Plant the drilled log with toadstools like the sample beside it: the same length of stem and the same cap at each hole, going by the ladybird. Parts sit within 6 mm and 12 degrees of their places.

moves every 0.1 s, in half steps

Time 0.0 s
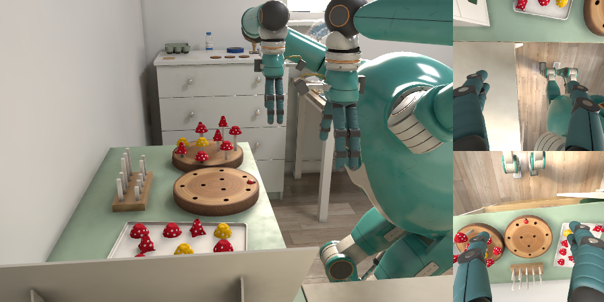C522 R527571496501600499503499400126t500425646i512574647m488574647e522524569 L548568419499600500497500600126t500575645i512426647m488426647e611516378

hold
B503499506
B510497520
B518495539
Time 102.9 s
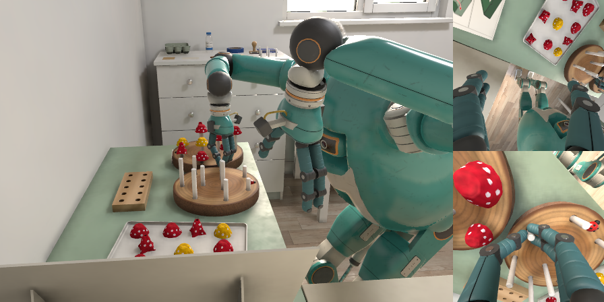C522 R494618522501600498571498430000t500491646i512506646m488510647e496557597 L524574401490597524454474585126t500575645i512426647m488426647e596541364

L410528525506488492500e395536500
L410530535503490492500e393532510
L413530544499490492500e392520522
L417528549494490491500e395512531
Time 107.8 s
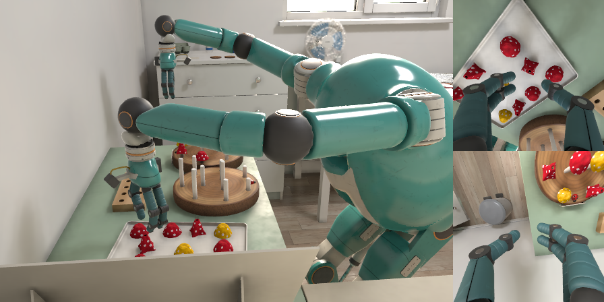C522 R447583599500600500498500400028t500477646i512522646m488522646e516543616 L454614433500600499435501576042t500530645i512471646m488471646e524558406

L500522503503504500500t500495500
L499542504503506500500t500495500i500504500m500504500
L499554504t500495500i500504500m500504500
L499554502t500495500i500504500m500504500
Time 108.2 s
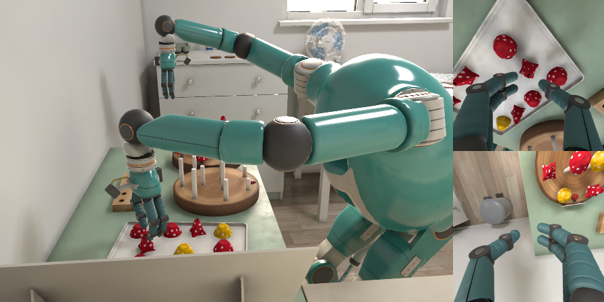C522 R447583599500600500498500400028t500477646i512522646m488522646e516543616 L454622434500600501438500578032t500524645i512475646m488475646e524562406

L500540500t500495500i500504500m500504500
L501524498t500495500i500504500m500504500
L500510500t500495500i500504500m500504500
Lt500495500i500504500m500504500
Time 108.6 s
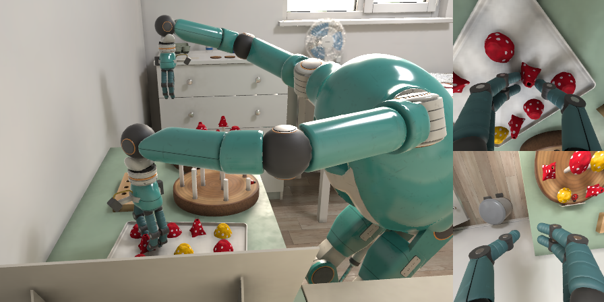C522 R447582599500600500498500400028t500477646i512522646m488522646e516543616 L454628433500600500437500578021t500518645i512480646m488480646e524565406

Lt500495500i500501500m500504500
Lt500501500i500499500m500504500
Lm500504500
Lm500504501
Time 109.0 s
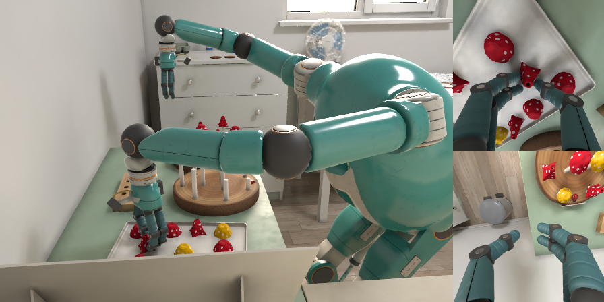C522 R447583599500600500498500400028t500477646i512522646m488522646e516543616 L454628434500600500437500578019t500518646i512479647m488485646e524565407

Lm500504500
Lm500505500
Lm500506500
hold
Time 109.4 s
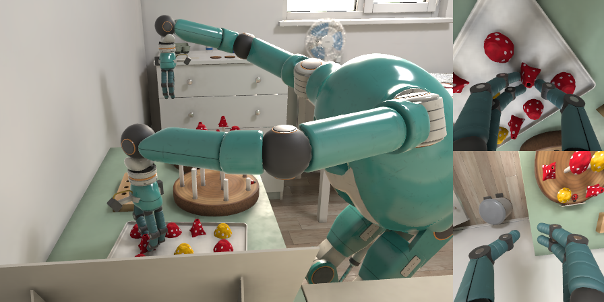C522 R447583599500600500498500400028t500477646i512522646m488522646e516543616 L454628434500600500438500578017t500518646i512479647m488490647e524565407

Lm500505500
Lt500498499i500502499m500501499
Lt500495498i500503499m500502498
Lt500495500i500504500m500502500
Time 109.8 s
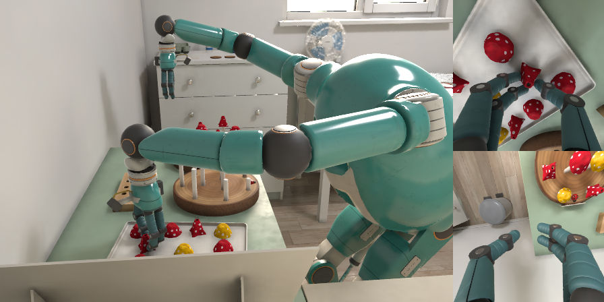C522 R447583599500600500498500400028t500477646i512522646m488522646e516543616 L454628434500600500437500578013t500517645i512480646m488494646e524565407

Lt500499500i500501500m500501500
Lt500499499i500503499m500502499
Lm500501499
L500498500t500496499i500504499m500502500
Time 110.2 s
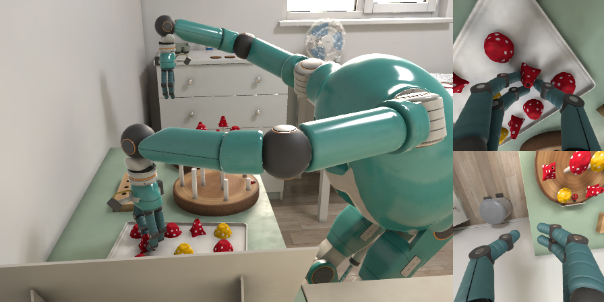C522 R447583599500600500498500400028t500477646i512522646m488522646e516543616 L454628434500600500437500578012t500517645i512480646m488496645e524565407

L502486501
L504466505
L518442523500502500500
L536424542500504500500t500498499
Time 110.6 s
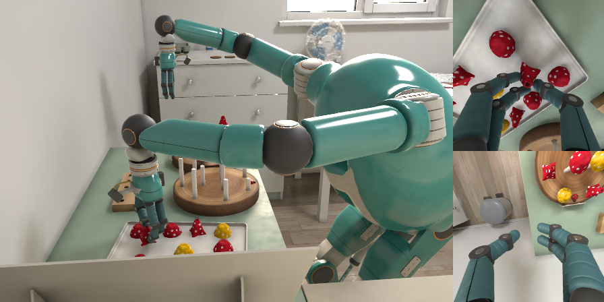C522 R447583599500600500498500400028t500477646i512522646m488522646e516543616 L456621436500600501438500578010t500516645i512480647m488497646e524561405

L553420564500506500500i500505499m500501500
L564426579500506500500
L572436589498508499500
L575446592498510499500e496466512
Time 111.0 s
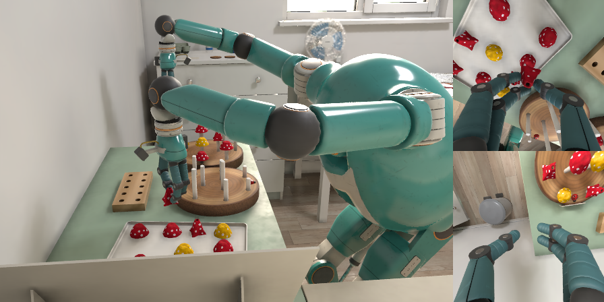C522 R447583599500600500498500400028t500477646i512522646m488522646e516543616 L467607449499600500441499581010t500516645i512480647m488498646e526553403

L577456596501512498500e493466520
L579464597501512498500e489472529
R500500500 L579470599501512498500
L581482601501514498500
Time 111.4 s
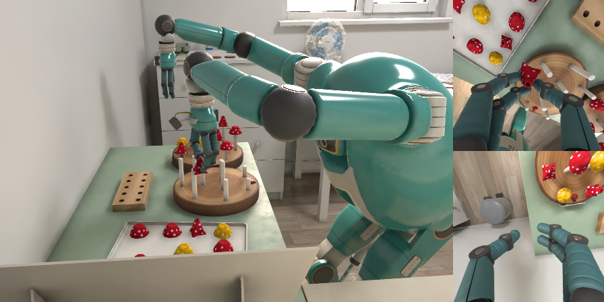C522 R447582599500600500498500400028t500477646i512522646m488522646e516542617 L486597472499600500449499586010t500516645i512480647m488498646e524547409

L581494601498514499500
L580500602500512500500
L580516602501510498500
L578528598501510498500
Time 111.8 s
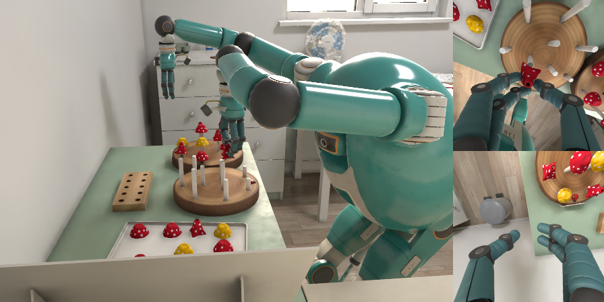C522 R447583599500600500498500400028t500477646i512522646m488522646e516543617 L503597494500600500457500590010t500516645i512480647m488498646e520546422

L568544587500508500500
L559552573500506500500
L540546550
L523530530500502500500
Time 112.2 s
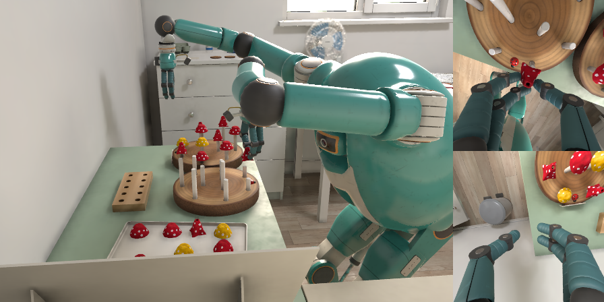C522 R447583599500600500498500400028t500477646i512522646m488522646e516543617 L516606510500600500462500592010t500516645i512480647m488498646e517550435

L511516512
hold
hold
hold
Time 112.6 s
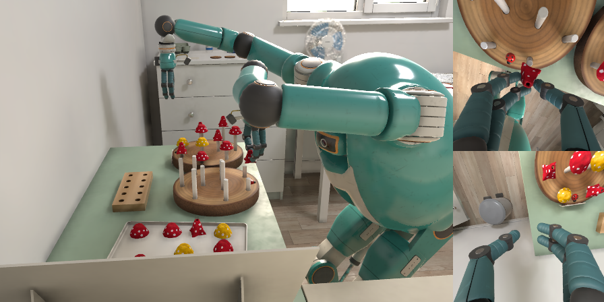C522 R447583599500600500498500400028t500477646i512522646m488522646e516543617 L517608512500600500462500592010t500516645i512480647m488498646e516551437

L497500500
L496502499
L492506497
L491506496
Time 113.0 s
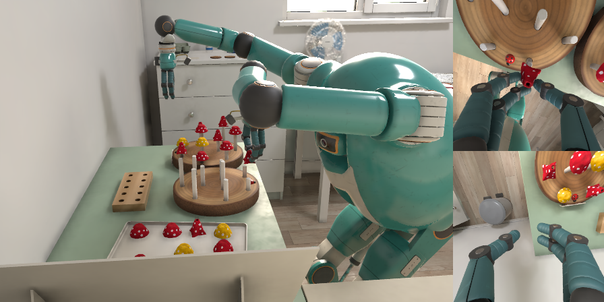C522 R447583599500600500498500400028t500477646i512522646m488522646e516543617 L517609512500600500462500593010t500516645i512480647m488498646e516551437

L490506498
L490506498
L492508497
L492506497
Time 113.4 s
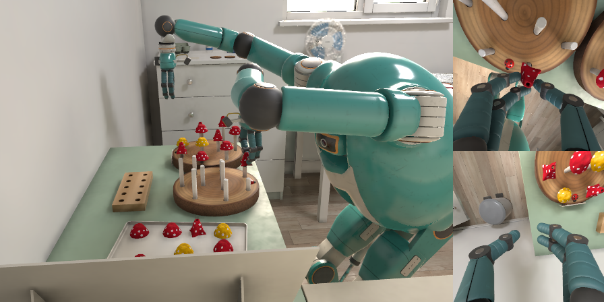C522 R447583599500600500498500400028t500477646i512522646m488522646e516543617 L514610511500600500462500593010t500516645i512480647m488498646e516552436

L490506498
L492508497
L498510499
L500512500
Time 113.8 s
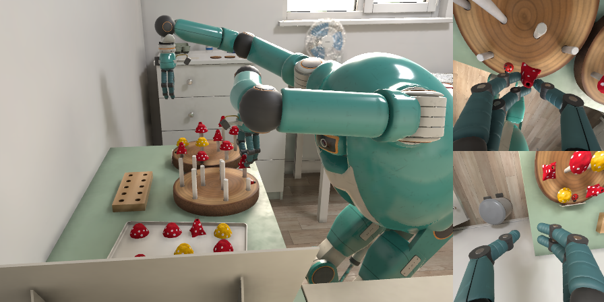C522 R447583599500600500498500400028t500477646i512522646m488522646e516543617 L513612510500600500462500592010t500516645i512480647m488498646e516553436

L500512500
L500512500
L500512500
L500512500
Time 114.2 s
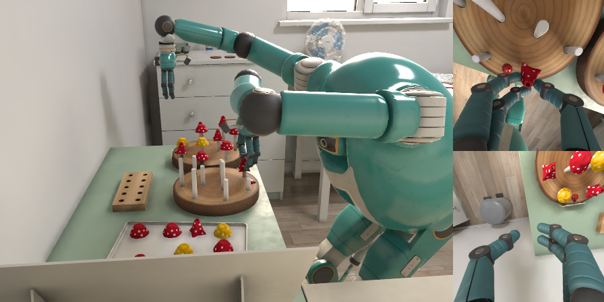C522 R447583599500600500498500400028t500477646i512522646m488522646e516543617 L513615510500600500462500592010t500516645i512480647m488498646e516555436

L500512500
L500510500
L500508500
L500500500
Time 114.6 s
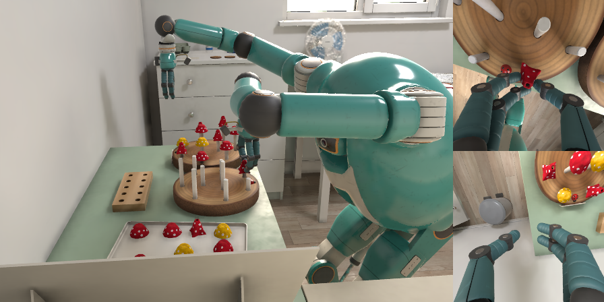C522 R447583599500600500498500400028t500477646i512522646m488522646e516543617 L513616511500600500462500593010t500516645i512480646m488498646e516556436

hold
hold
hold
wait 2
Lt500499500i500503499
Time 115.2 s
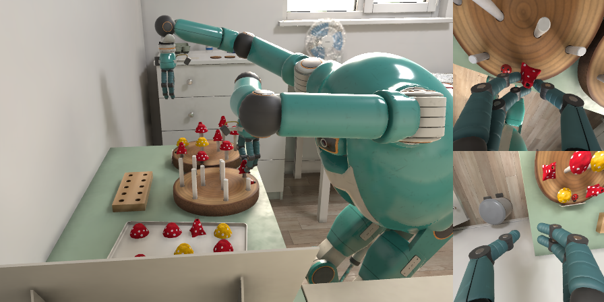C522 R447583599500600500498500400028t500477646i512522646m488522646e516543617 L513616511500600500462500592010t500516645i512480647m488498646e516556436

Lt500499500i500501500
Lt500501500i500499500m500499500
Lt500503500i500497500m500497500
Lt500504500i500496500m500495500
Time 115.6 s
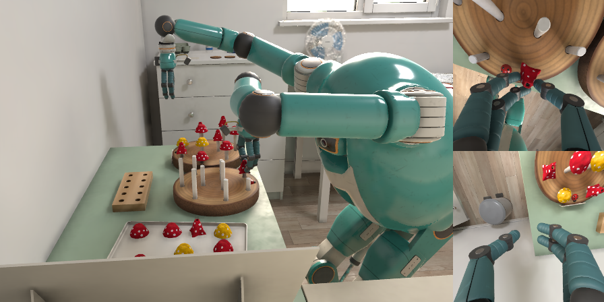C522 R447583599500600500498500400028t500477646i512522646m488522646e516543617 L513616510500600500462500592012t500517645i512479647m488497646e516556436

Lt500507500i500493500m500490500
Lt500514500i500486500m500479501
Lt500517500i500484500m500472501
Lt500512500i500490500
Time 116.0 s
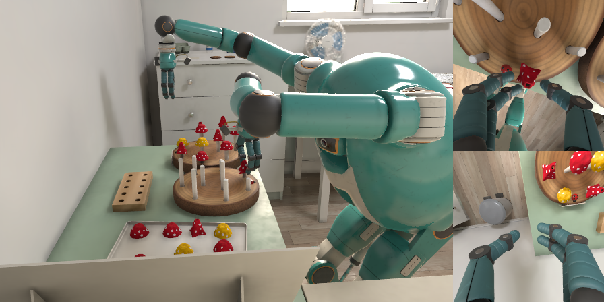C522 R447583599500600500498500400028t500477646i512522646m488522646e516543617 L513616510500600500462500592041t500531645i512466647m488478647e516556436

Li500498500
hold
hold
L500494497m500499500
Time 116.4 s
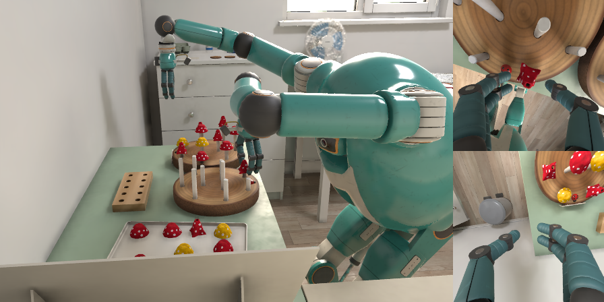C522 R447583599500600500498500400028t500477646i512522646m488522646e516543617 L513616510500600500462500592055t500536645i512464647m488465647e516556436

L499480492
L494460477
L490440449501498498500
L483434420501494498500
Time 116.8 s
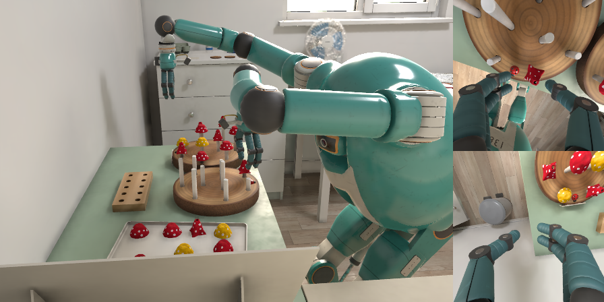C522 R447583599500600500498500400028t500477646i512522646m488522646e516543617 L512608505500600500461500592055t500536645i512464647m488465647e517551430

L478448392500490500500
L473472374500488500500
L472496368500486500500
L472512368501486498500
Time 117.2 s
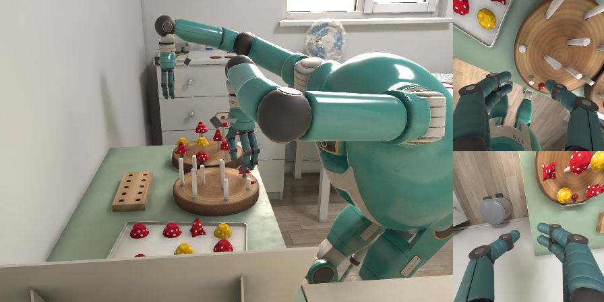C522 R447583599500600500498500400028t500477646i512522646m488522646e516543617 L506601479500600501454499589055t500537645i512464647m488465647e525549407

L471524370500486497500
L472534373498486499500
L472540373500486500500e565512421
L473544378500488500500
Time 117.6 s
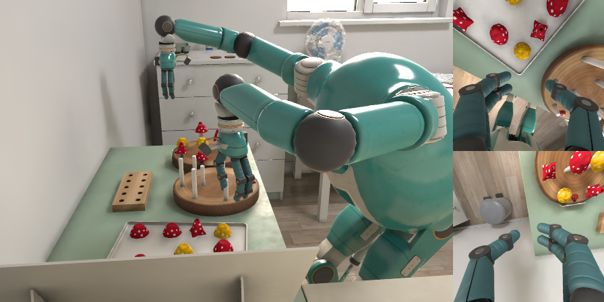C522 R447583599500600500498500400028t500477646i512522646m488522646e516543617 L500608452501600501445499583055t500537645i512464647m488465647e538553387

L476548388499490502500
L479546405497492500500
L485532434
L492520463500498500500
